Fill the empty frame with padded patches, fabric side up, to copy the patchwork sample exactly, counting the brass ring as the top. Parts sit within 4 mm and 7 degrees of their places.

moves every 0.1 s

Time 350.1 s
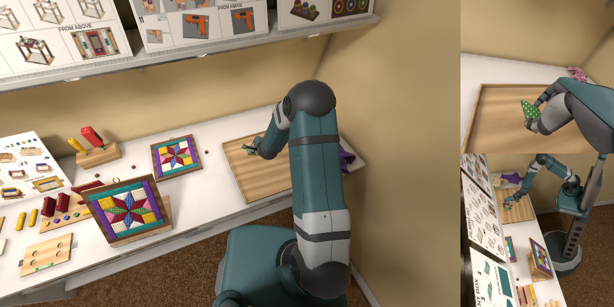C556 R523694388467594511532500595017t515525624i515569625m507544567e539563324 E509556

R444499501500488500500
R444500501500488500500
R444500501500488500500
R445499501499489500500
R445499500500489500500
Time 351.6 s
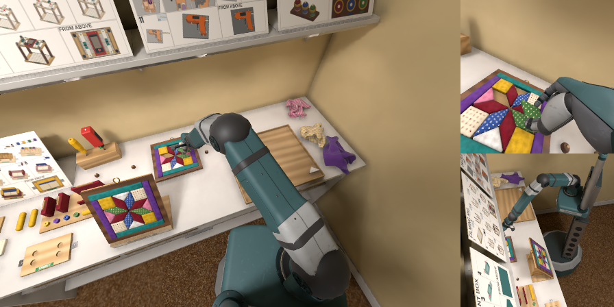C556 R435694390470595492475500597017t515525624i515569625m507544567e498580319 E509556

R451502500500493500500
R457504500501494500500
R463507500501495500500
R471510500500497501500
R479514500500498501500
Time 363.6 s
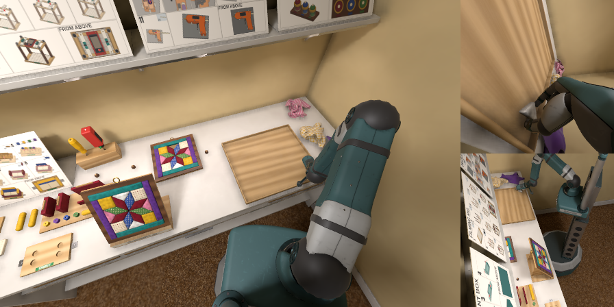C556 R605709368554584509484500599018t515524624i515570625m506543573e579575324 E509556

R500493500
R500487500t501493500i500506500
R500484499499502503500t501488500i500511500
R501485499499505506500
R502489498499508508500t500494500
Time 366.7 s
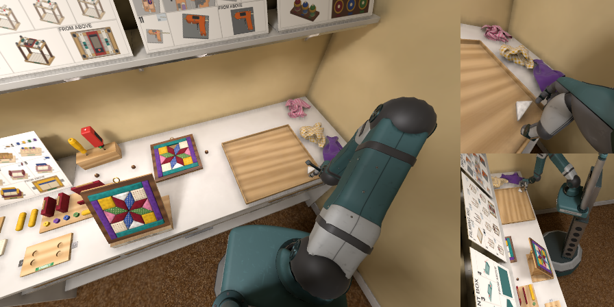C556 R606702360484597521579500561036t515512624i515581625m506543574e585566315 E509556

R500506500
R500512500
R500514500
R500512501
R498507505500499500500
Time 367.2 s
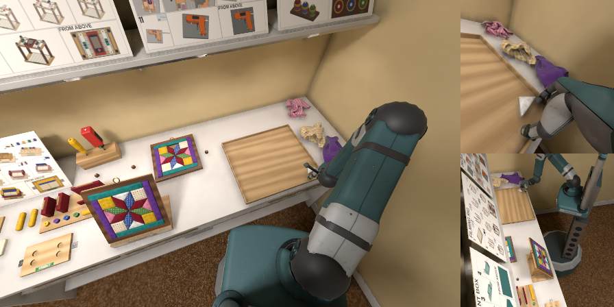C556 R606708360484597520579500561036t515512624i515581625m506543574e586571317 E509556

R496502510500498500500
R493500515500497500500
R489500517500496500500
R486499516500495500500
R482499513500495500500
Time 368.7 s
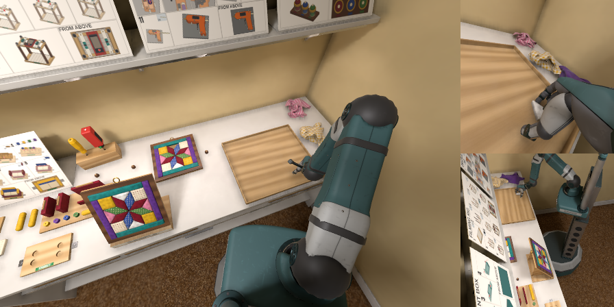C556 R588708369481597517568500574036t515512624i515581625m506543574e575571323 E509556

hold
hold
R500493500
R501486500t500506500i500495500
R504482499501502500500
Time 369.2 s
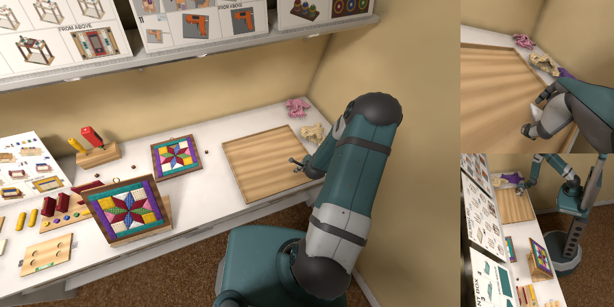C556 R588704369481597518568500573032t515514624i515579625m506543574e575569322 E509556

R508483498501503501500t500505500i500495500
R512492498500503501500t500504500i500496500
R512502498500503501500t500502500
R508504499500502500500t500503500i500496500m500500498
Rt500501500i500498500m500501500
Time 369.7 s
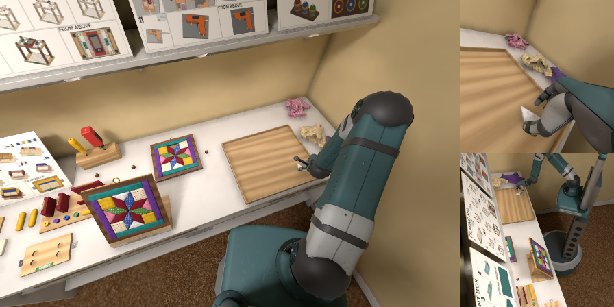C556 R593702368481596519571500570024t516519624i515573625m506543573e576566319 E509556

Rt500503500i500496500m500500499
Rt499500500i500501500m500500501
R500502499m500500501
R500507499t500499500
R499512500
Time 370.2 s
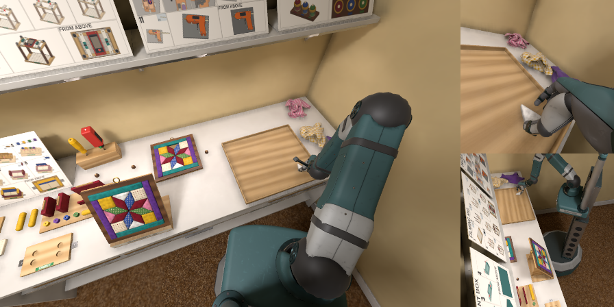C556 R593704368481596519571500570024t515520624i515573625m506544574e577567320 E509556

R499513500
R499512500
R500507500
hold
hold
Rt500505500i500495500
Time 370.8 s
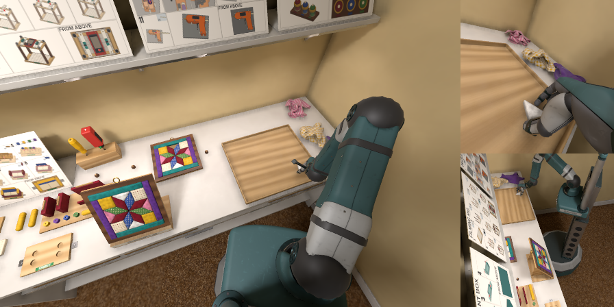C556 R592708368481596519571500570024t515520624i515573625m506544574e578572322 E509556

hold
Rt500505500i500495500
Rt500504500i500495500
Rt500501500i500498500
Rt500503499i500496499m500500498
Rm500500497
Rt500506499i500495499m500500497
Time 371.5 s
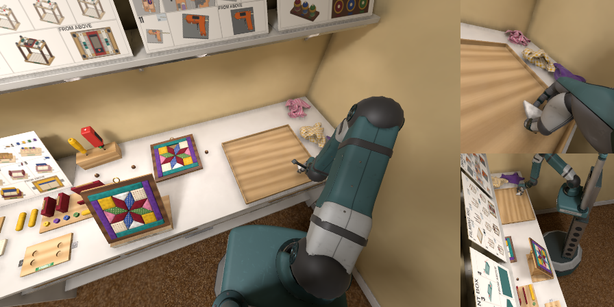C556 R592708368481596519571500570017t515524624i515568625m506544572e578571322 E509556

Rm500500497
Rm500500497
Rt500505499
R500499500
R500492500
R499485500
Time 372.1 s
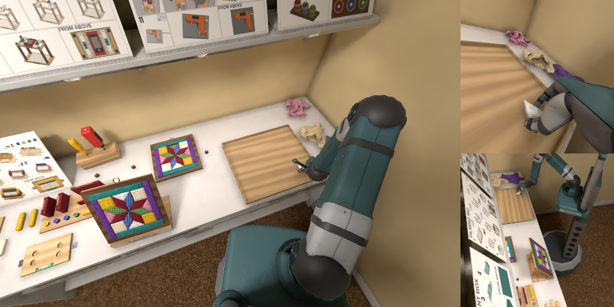C556 R592706368481596519571500570016t515525624i515568626m506544568e578570322 E509556

R495477501500499500500
R487473503500497500500
R473477506500494500500
R459484509500490500500
R450491512500488500500
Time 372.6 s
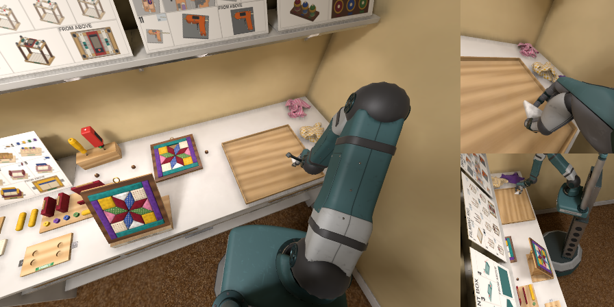C556 R579695371480596517563500578016t515525624i515568626m506544568e569560318 E509556

R446496512500487500500
R445499512500487500500
R444500512500487501500
R444500512500487501500
R444499512500487500500
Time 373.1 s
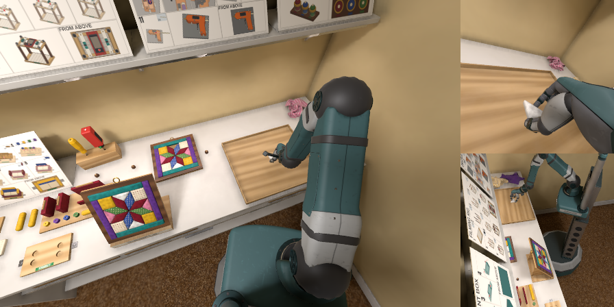C556 R550694377476597511542500591016t515525624i515568626m506544568e553559321 E509556

R444500512500487500500
R443500512500488501500
R443500512500488501500
R443500512500488500500
R444500511500488500500
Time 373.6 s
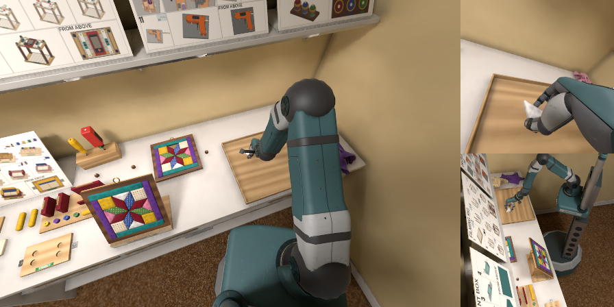C556 R521694384475597505520500598016t515525624i515568626m506544568e537561323 E509556

R444499511500489500500
R444499511500489501500
R444500511501490501500
R445500511501490501500
R445500511500491500500
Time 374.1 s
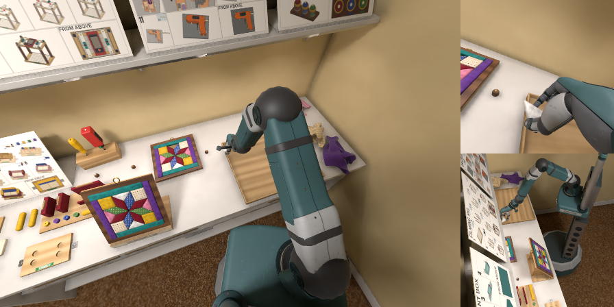C556 R491694390474597500500500600016t515525624i515568626m506544568e523566323 E509556

R444499511500491500500
R444499510500491500500
R445499510501492501500
R445500511501492501500
R446500511500493500500
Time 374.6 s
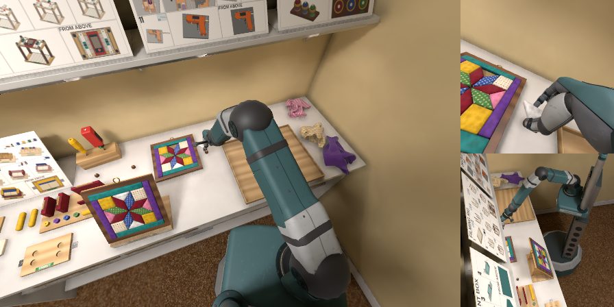C556 R461694396474597496484500599016t515525624i515568626m506544568e510574323 E509556

R446500511500493500500
R446499510501493501500
R446499510501494501500
R449501510500494500500
R453503510500495500500
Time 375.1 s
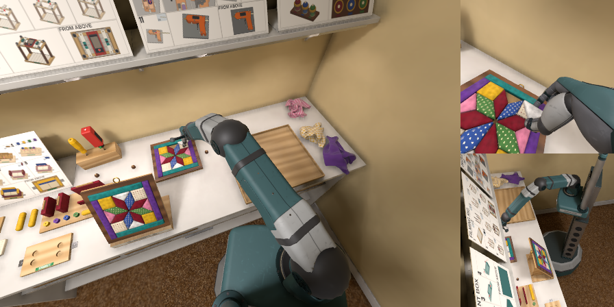C556 R433695402476597492472501596016t515525624i515568626m506544568e498589323 E509556

R459505509501496501500
R466509507501497501500
R475513505501498501500
R483516504501498501500
R491515502
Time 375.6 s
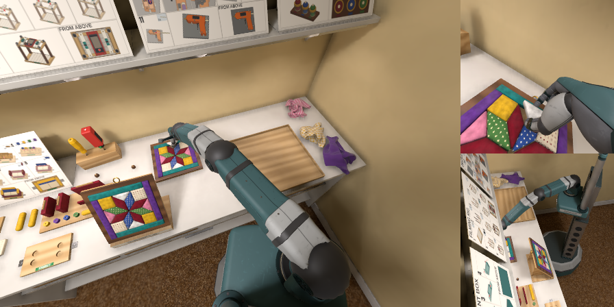C556 R418701405476597491467500594016t515525624i515568626m506544568e492609322 E509556

R497512501500500500500
R500506501
hold
hold
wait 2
Rt499504499
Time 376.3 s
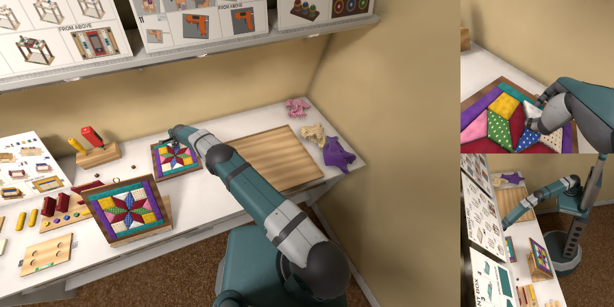C556 R418703405476597491467500594016t515525624i515568626m506544568e492613322 E509556

hold
hold
R501500500t500502500i500497500
Rt501500500i500501500
Rt501498500i500502500
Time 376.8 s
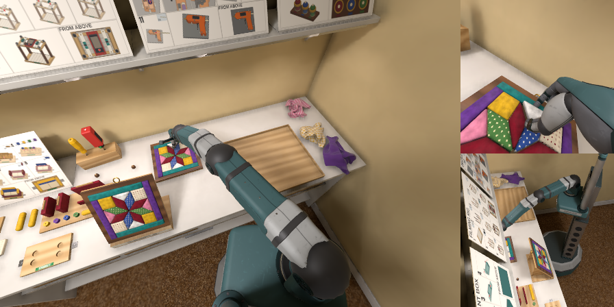C556 R418704405476597491467500594017t514524624i515569626m506544568e492613322 E509556

Rt500496500i500504500
Rt500496500i500504500
Rt500498500m500500502
Rm500500504
Rm500500504
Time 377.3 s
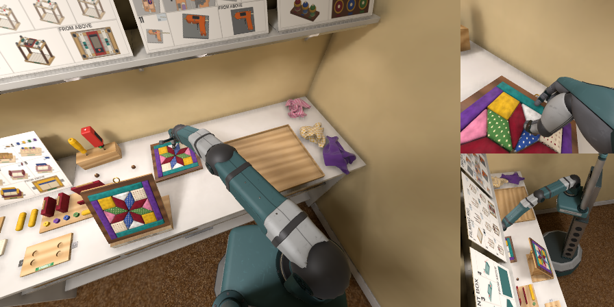C556 R418703405476597491467500594023t514520624i515574626m506544570e492613322 E509556

hold
Rm500500502
hold
hold
R501492499500501501500t501498500i500501500m500500501
R503485497
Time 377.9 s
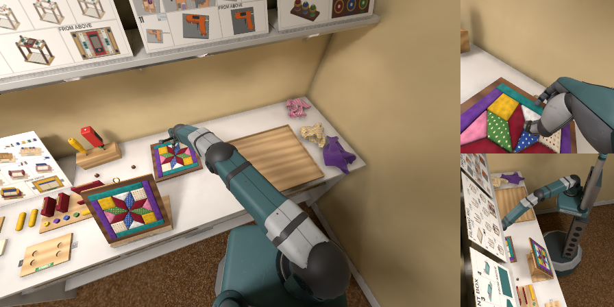C556 R418701405475596492468500595025t515520624i515574626m506543574e492611322 E509556

R508480491501500501500
R515479484503500502500
R523482474504501504500
R530488466505502505500
R535494461505501505500
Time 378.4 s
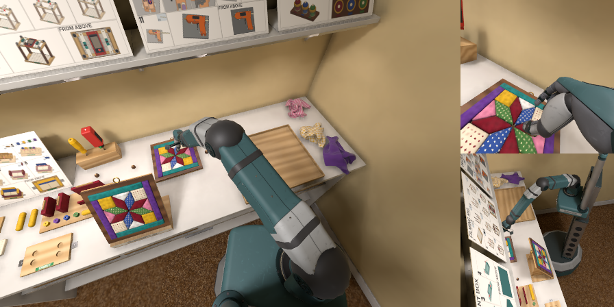C556 R429692393468595500470490595026t515519624i515575626m506543574e495585319 E509556

R536499459506501505500
R536501458506501506500
R535501459506501506500
R533502462505501505500
R529502466504501504500
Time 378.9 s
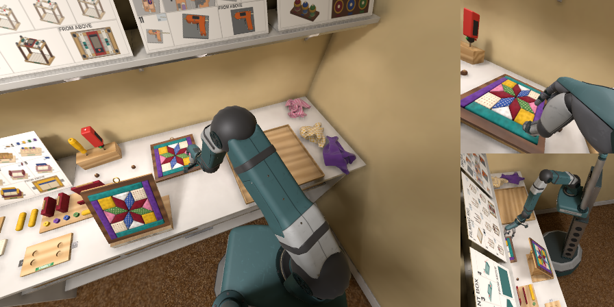C556 R448692372458590511474476594026t515519624i515575626m506543574e500571315 E509556

R525502471504501504500
R521502475504501504500
R517502480503501503500
R513502485502500502500
R507501491
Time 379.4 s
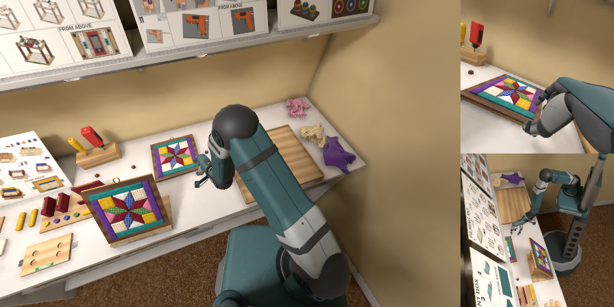C556 R458692361454587517477469592026t515518624i515575626m506543574e501570315 E509556

R502501497500500500500
hold
hold
R498494498498500499500
R496488495496499498500
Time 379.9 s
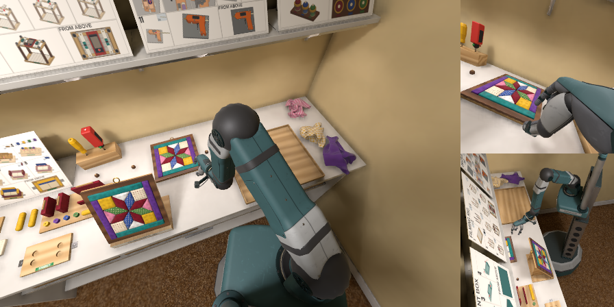C556 R457691360454588515476471593026t515518624i515575626m506543574e501569314 E509556

R494483493494499496500
R491478491492498495500
R488472488490498494500
R487468486488498493500
R485465485486498492500
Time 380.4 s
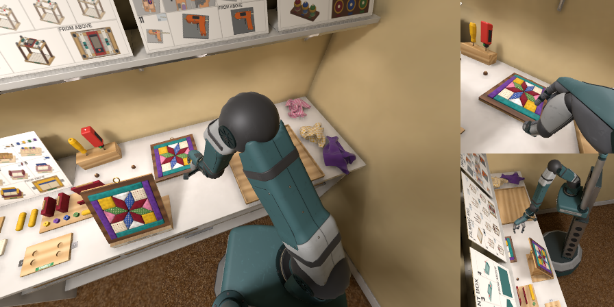C556 R452677353463593497471491595026t515518624i515575626m506543574e506553302 E509556

R482463484485498491500
R480463483485498491500
R478464482485499491500
R476467482485500491500
R475471483486501491500
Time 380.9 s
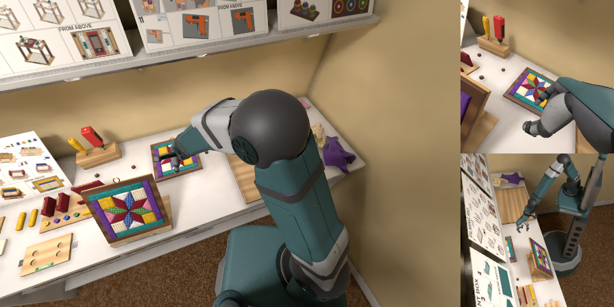C556 R441658343479593471471522593026t515518624i515575626m506543574e510542289 E509556

R475476485488502492500
R476482486489503493500
R478488488491505495500
R479492491493505496500
R482496493494505497500
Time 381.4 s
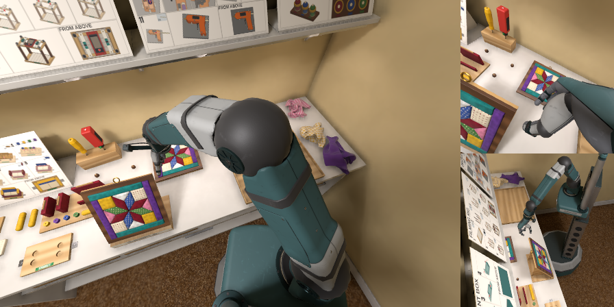C556 R430650337486589456481541589026t515518624i515575626m506543574e505544288 E509556

R485498494496504498500
R491500496498502499500
hold
hold
hold
R497503496500499500500
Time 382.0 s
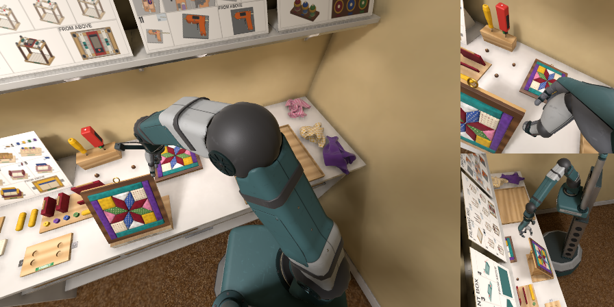C556 R427650335485588454484544588026t515518624i515575626m506543574e502546288 E509556

R493506493500498500500t500501500i500497499
R490508491500498500500t500502500i500499499
R490508490500498500500t500501500i500499500
R492506491500498500500t500505500i500495500m500500499
R494505493500498500500t500502500i500498500m499500500
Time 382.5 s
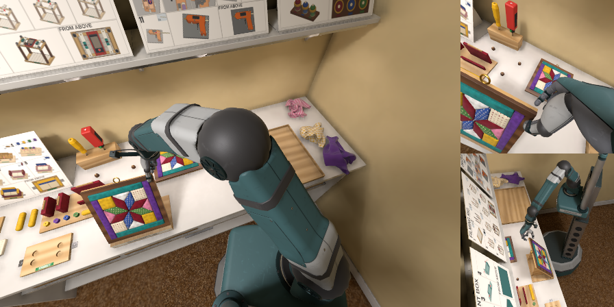C556 R422654331487588453481544588022t515521624i515572625m506543574e499548288 E509556

Rt500507499i501494499m500500499
Rt499500500i500501500m500500501
Rt500503500i500497500
Rt500503501
Rt500504500i500496500
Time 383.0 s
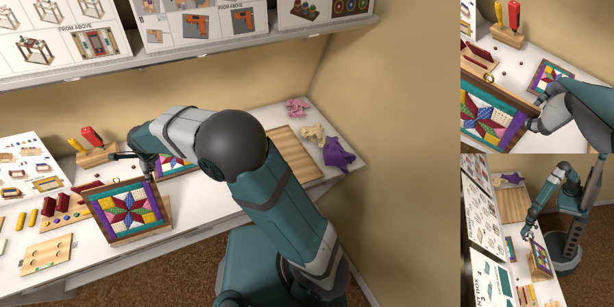C556 R421654330488588453480544588015t515526624i516568625m506543574e498548287 E509556

Rt500504500i500497500
Rt500505500i500497500
Ri500496500
Rt500499500
Ri500496500
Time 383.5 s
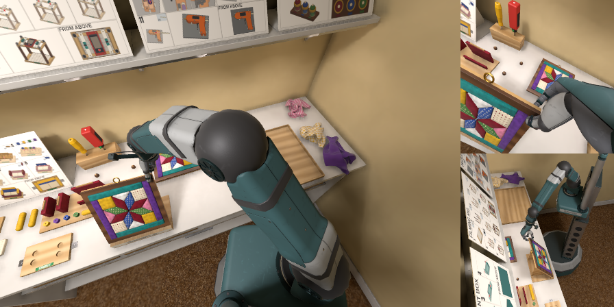C556 R421654330488588453480544588009t515529625i516563625m506543574e498548287 E509556

Ri500496500
Rt501504499i500498499
Rt501510498i501494498m500500498
R500500499t501511497i501492497m500500497
Rm500500497
Rt501507498m500500497
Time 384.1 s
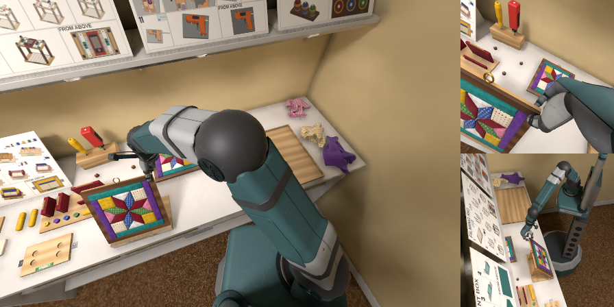C556 R421654330488587453480544588005t515533623i516561625m506544572e498548287 E509556

Rm500500497
Rm500500497
Rm500500497
R500500500
R503499503500498499500m500500497
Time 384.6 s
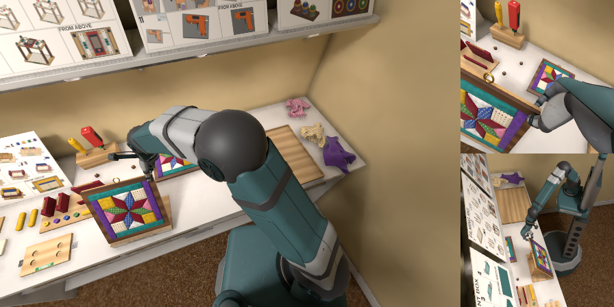C556 R421654330488588453480544588005t514533623i516561625m506544568e498548287 E509556

R506499508501496498500
R511499513501495498500m500500497
R514499516501494497500t500510497i501493498
R516499517501494497500t500512496i502491497m500501498
R518499516501494497500t499507498i501495498
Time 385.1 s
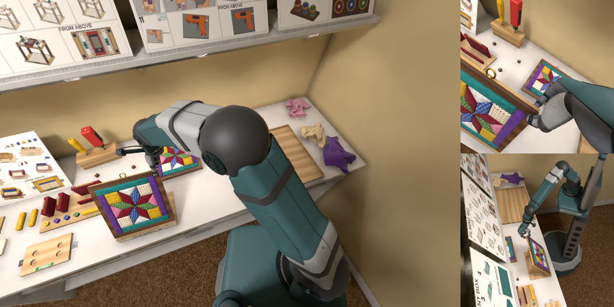C556 R426654336495589454474544586004t516533623i516559624m507544564e500549290 E509556

R520499515501495497500m500501499
R520500515501495498500
R520500514501496498500
R521500513500497498500
R522500512500497498500
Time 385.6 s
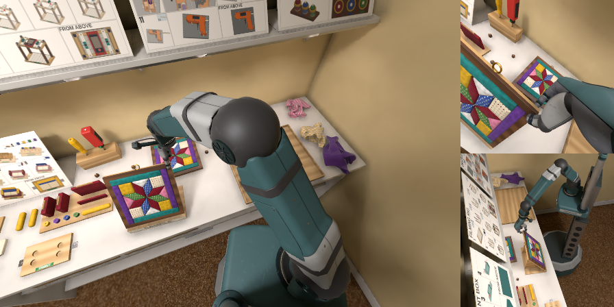C556 R438654344504589455468544584005t516533623i516560624m507545563e504548293 E509556

R523500511
R522500509501498499500
R519500508501498499500t498508498i501493498
R515500507500498499500t498506499i501494499
R511500506500499499500
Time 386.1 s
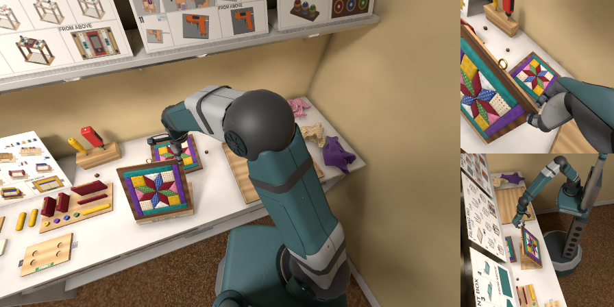C556 R449654349508590456466544584005t517533624i516560624m507545563e508546295 E509556

R507500503t497509498i501491498
Rt498511496i502489496
Rt498513495i502487495
Rt498515495i502486495
Rt499512496i502489496
Rt500504499i501496499
Rt500499500i500501500
Rt500497500i500503500
Rt499495500i500505500
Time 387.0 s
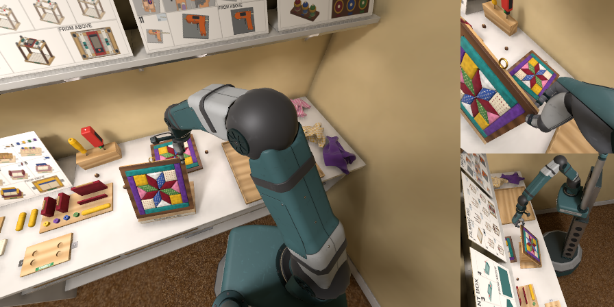C556 R450654349508590456466544583007t517531624i516561625m507545563e509546295 E509556

Rt499486500i500515500m500498503
Ri499512501m500498507
Rt499492500m500499509
hold
Ri500501500m500501504
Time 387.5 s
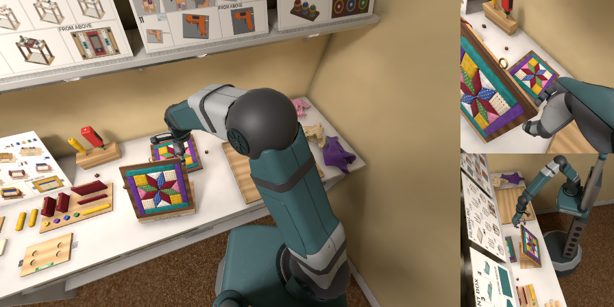C556 R450654349508590456466544583026t516518624i515575626m507543572e509546295 E509556

hold
R506496503500501500500m500500502
R513493506
R522490508502501501500
R530489509503500501500t500494501i500506500
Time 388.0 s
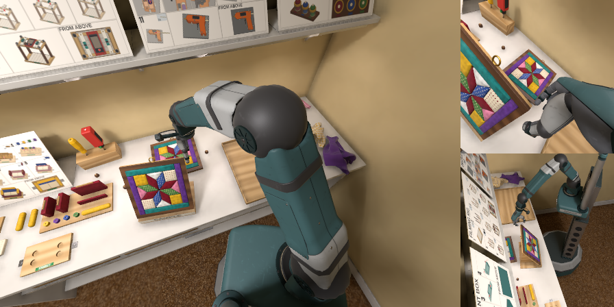C556 R456652351507590457467542584027t516518624i515576625m507543574e512543294 E509556

R539488507505498501500t500490501i500510500
R545490504507497502500
R545492500509498502500
R542494498508499502500
R536497497507499502500
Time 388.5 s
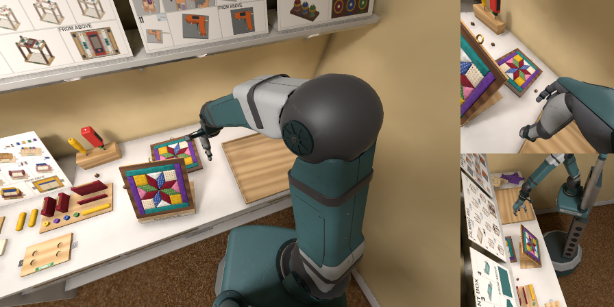C556 R477647353505595470463530588041t516508625i515585625m507543574e526535285 E509556

R531499497507500501500
R525499498505501501500
R519499498504501501500
R511500499
hold
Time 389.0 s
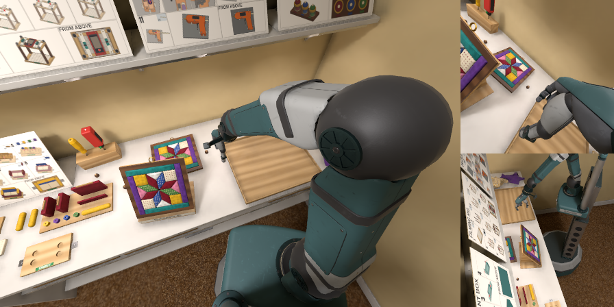C556 R489646352502598479464520591042t516508625i515585625m507543574e532531279 E509556

hold
hold
hold
hold
hold
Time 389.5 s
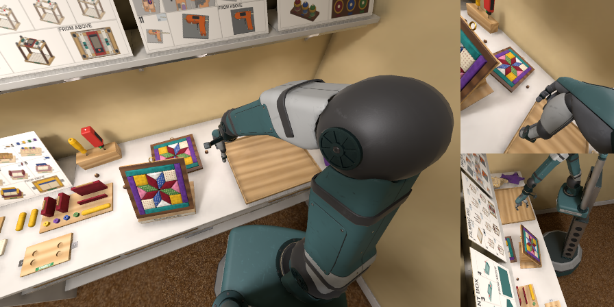C556 R489646352503598479464521591042t516508625i515585625m507543574e532531279 E509556

hold
hold
hold
hold
hold
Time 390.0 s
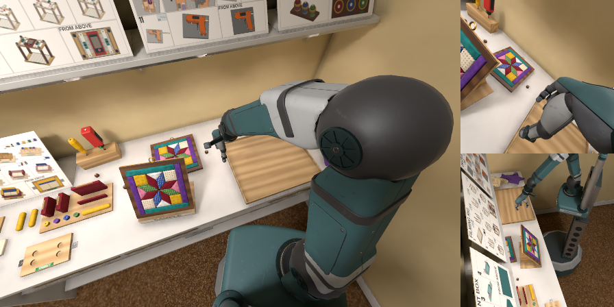C556 R489646352503598479464521591042t516508625i515585625m507543574e532531279 E509556

done
